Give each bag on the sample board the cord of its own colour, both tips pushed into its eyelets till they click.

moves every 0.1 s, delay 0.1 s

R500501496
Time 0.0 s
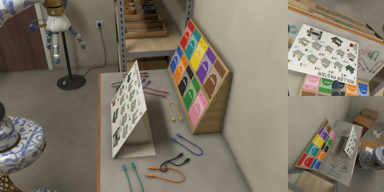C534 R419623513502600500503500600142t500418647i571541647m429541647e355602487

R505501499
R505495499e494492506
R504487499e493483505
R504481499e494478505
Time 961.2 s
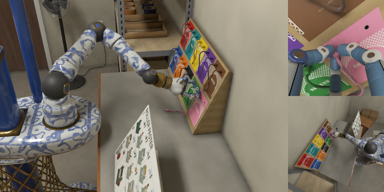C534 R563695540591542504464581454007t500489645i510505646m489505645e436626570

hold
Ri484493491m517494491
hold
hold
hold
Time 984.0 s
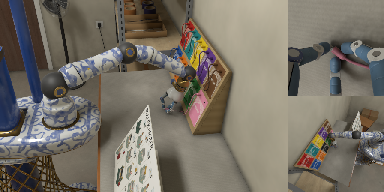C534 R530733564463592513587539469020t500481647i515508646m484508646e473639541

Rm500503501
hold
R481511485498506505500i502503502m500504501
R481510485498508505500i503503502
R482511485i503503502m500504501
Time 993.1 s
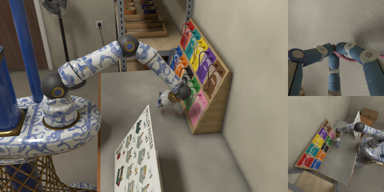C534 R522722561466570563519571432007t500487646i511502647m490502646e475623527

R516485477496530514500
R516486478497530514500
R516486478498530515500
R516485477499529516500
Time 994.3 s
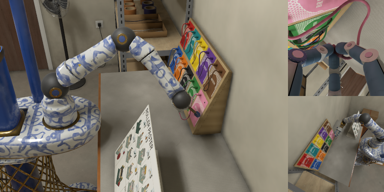C534 R545700532515561578405530495007t500487646i511502647m490502646e472609511

R512480480511526517500
R516484482510522516500
R520490486509518513500
R519498493506511507500
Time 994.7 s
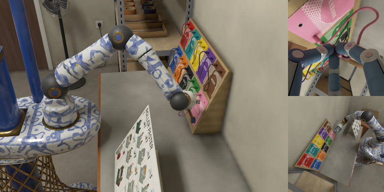C534 R553691524530554579406502534007t500487646i511502647m490502646e470606506

R514504499
R507504501
hold
hold
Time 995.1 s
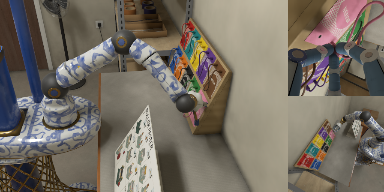C534 R560691522534552579410493543007t500487646i511502647m490502646e473610504

hold
hold
hold
hold
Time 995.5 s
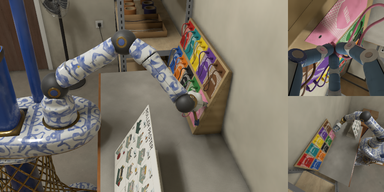C534 R560691523534552578410494543007t500487646i511502647m490502646e473610504

hold
hold
R501501498
R504502497500499501500
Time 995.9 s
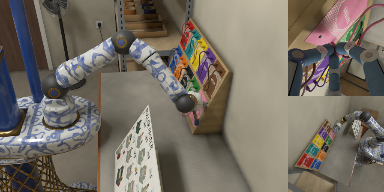C534 R560691523534552578410494543007t500487646i511502647m490502646e473610504

R505503497500498501500
R505503497
hold
hold
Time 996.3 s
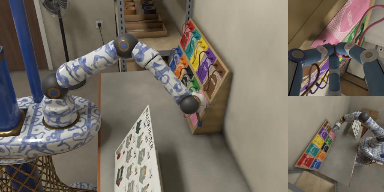C534 R563693522532552579409493541007t500487646i511502647m490502646e475613503

hold
R500500500500499500500
R502500501
R502501502500499500500
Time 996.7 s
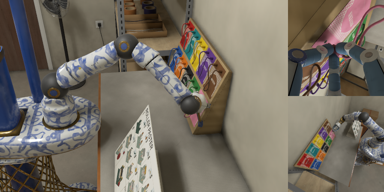C534 R563692522531552579409493541007t500487646i511502647m490502646e476614503

R501501502
R500501502
R500501502
R500501501
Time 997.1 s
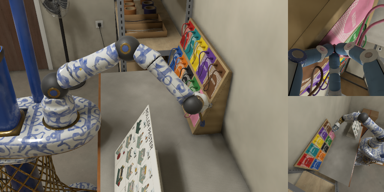C534 R565693523530552580408492540005t500487646i510502646m491502646e476615503

R500501500
hold
hold
hold
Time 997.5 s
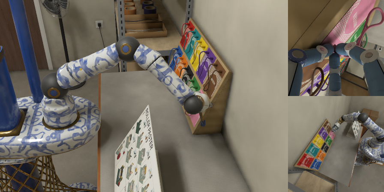C534 R566693523530552580408493540006t500487646i510503646m491502646e477616503

hold
hold
hold
hold
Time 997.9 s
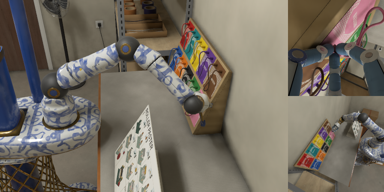C534 R566693523530552580409493540006t500487646i510503646m491502646e477616503

hold
hold
hold
hold
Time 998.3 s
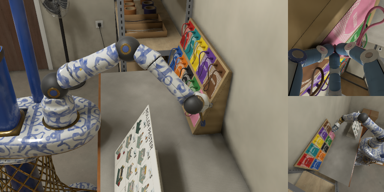C534 R566693523530552580409493540006t500487646i510503646m491502646e477616503

hold
hold
R500501500
hold
R501502500t500498501
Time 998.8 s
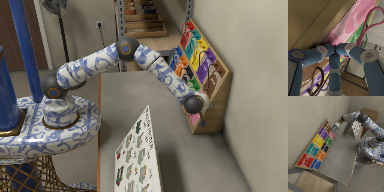C534 R566693523530552580408493540005t500488645i510503646m491503646e477616503

R501503500t500496503
R500504499t500492504i489495494
R499506499t500489505i489493494
Rt500486505
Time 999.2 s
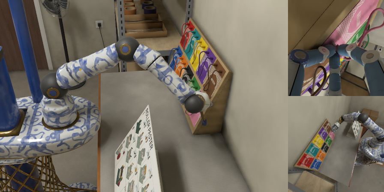C534 R567692523531552580408494540004t500490646i509506647m491502646e477616503

R498509499t500483504i489495494
hold
R497511499
Rt500494502
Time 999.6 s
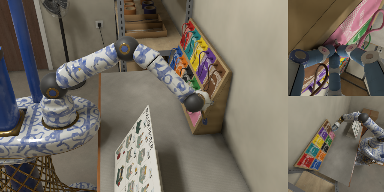C534 R567690524533551580408497540000t500490646i506505645m494501644e476616503

Rt500491502
Rt500487504
Rt500481505
Rt500476506
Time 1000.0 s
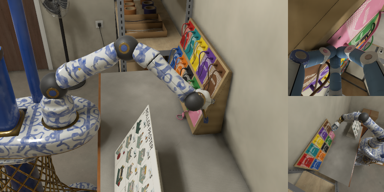C534 R568689524534551579408499540000t500492644i505505645m494502645e476615503

R500503500500500500500t500473506
Rt500472507
Rt500470507
R493528496t500468507
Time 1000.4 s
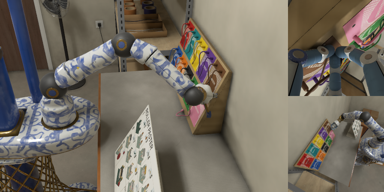C534 R570682525538548579409506540000t500488645i505505645m494501644e474612503

Rt500466508
hold
Rt500465508
Rt500463508
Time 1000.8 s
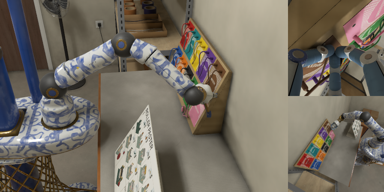C534 R570682525538548579409507540000t500489645i506504645m494501644e474612503

Rt500462508
hold
R492527496t500494501i509504502m491508503
R488525496t500492501i511505502m489509503
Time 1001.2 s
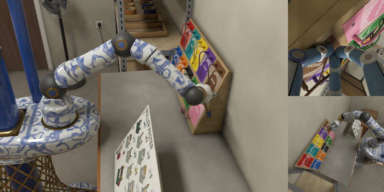C534 R570682525537549579408506539001t500487646i506504645m494501644e475612503

R483521493t500491501
R479513489t500489502
R477503484t500492501m498501500
R477495479t500499500
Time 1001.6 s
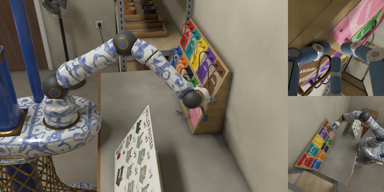C534 R566686523535550579408501540022t500479647i516509647m484509647e474610503

R483496482t500503500
R492498492t500504500
hold
hold
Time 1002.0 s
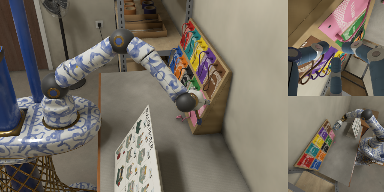C534 R560685517534550579409499540023t500479647i516509647m484509647e471607501

hold
R498500499
hold
R498500498
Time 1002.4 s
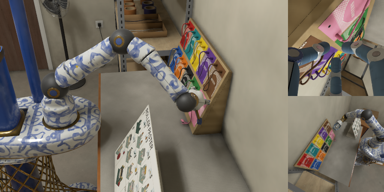C534 R560685517534550579408499540022t500481647i516509647m484509647e472607501

hold
hold
hold
hold
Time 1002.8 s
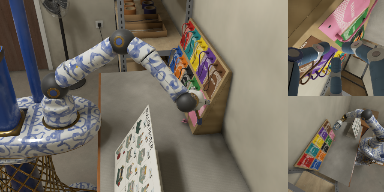C534 R560685516534550579408499540022t500481647i516509647m484509647e472607501

hold
hold
hold
hold
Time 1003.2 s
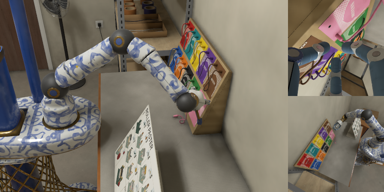C534 R560685516534550579408499540022t500481647i516509647m484509647e472607501

hold
hold
hold
hold
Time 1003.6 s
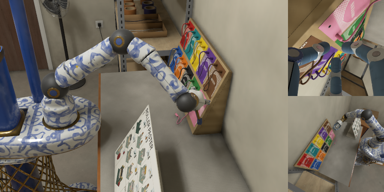C534 R560685516534550579408499540022t500481647i516509647m484509647e472607501

hold
hold
hold
hold
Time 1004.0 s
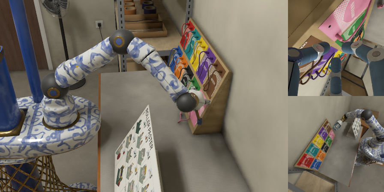C534 R560685516534550579408499540022t500481647i516509647m484509647e472607501

hold
hold
hold
hold
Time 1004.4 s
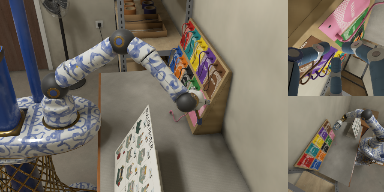C534 R560685516534550579408499540022t500481647i516509647m484509647e472607501

hold
hold
hold
hold
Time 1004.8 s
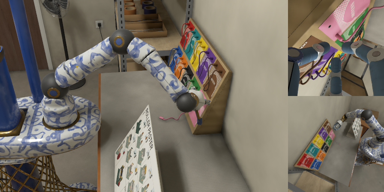C534 R560685516534550579408499540022t500481647i516509647m484509647e472607501

hold
hold
hold
hold
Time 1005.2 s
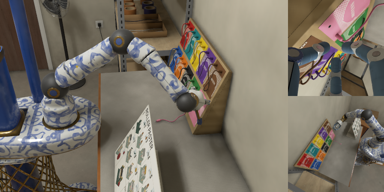C534 R560685516534550579408499540022t500481647i516509647m484509647e472607501

hold
hold
hold
hold
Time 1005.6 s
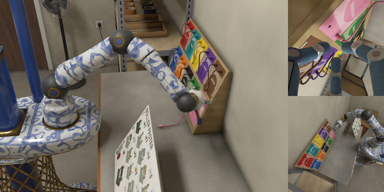C534 R560685516534550579408499540022t500481647i516509647m484509647e472607501

hold
hold
hold
hold
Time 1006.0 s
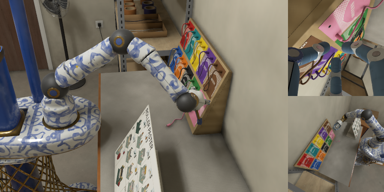C534 R560685516534550579408499540022t500481647i516509647m484509647e472607501

hold
hold
hold
hold
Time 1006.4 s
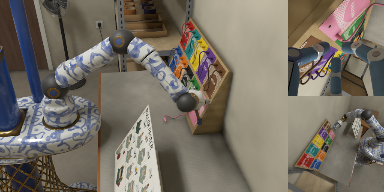C534 R560685516534550579408499540022t500481647i516509647m484509647e472607501

hold
hold
hold
hold
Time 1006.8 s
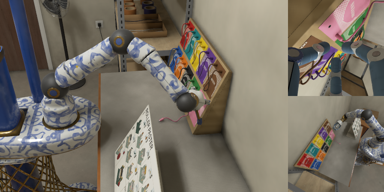C534 R560685516534550579408499540022t500481647i516509647m484509647e472607501

hold
hold
hold
hold
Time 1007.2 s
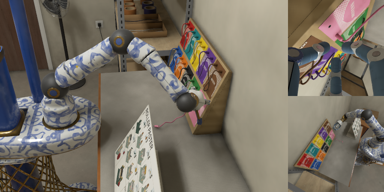C534 R560685516534550579408499540022t500481647i516509647m484509647e472607501

hold
hold
hold
hold
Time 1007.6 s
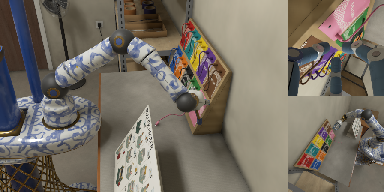C534 R560685516534550579408499540022t500481647i516509647m484509647e472607501

hold
hold
hold
hold
